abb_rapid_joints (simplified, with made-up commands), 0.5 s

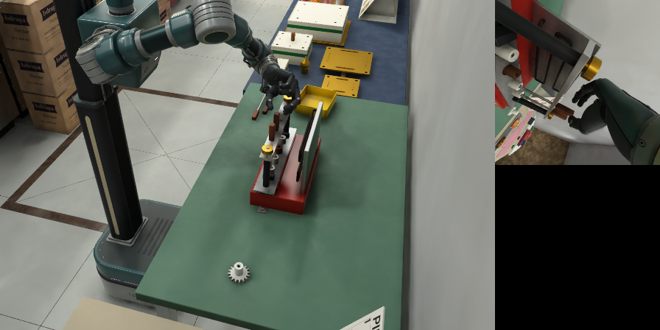R joints 116 -4 -131 98 -115 116 -121, 535 -82 223, -1 -99 -16, 100 -1 1, 27, tips 15 26 124, 24 68 125, 6 68 126, -10 40 66, -21 39 59. Torso joints 637. Base. Camera 733 -1131 918, -20 74 -65, 96 27 1
MoveAbsJ [116.1,-3.5,-131.3,97.6,-114.7,115.5,-120.8], v10, fine, tool0;
g_MoveTo 27.3;
Set_thumb [15.0,25.8,124.0];
Set_index [23.6,68.1,125.4];
Set_middle [6.4,68.2,125.5];
Set_ring [-9.7,40.4,65.8];
Set_little [-21.1,38.8,59.5];
Set_torso [637.0];
Set_base [0.0,0.0,0.0];

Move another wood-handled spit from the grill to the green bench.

MoveAbsJ [115.8,0.3,-134.6,101.0,-118.7,114.5,-120.7], v80, fine, tool0;
g_MoveTo 27.2;
Set_thumb [14.9,25.4,124.1];
Set_index [23.7,68.4,125.6];
Set_middle [6.4,68.8,125.5];
Set_little [-20.8,39.5,58.7];
Set_base [0.0,-0.2,0.0];
